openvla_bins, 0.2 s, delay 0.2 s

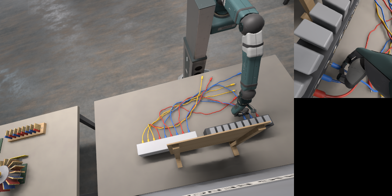R 639 114 1105, 74 44 51, -66 33 68, 0, tips 18 35 107, 20 50 108, 7 45 62. Base. Camera 2004, -18 -42 -89

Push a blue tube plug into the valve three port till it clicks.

129 131 126 128 128 128 0 128 128 128 128 128 128 128 128 128 128 128 128
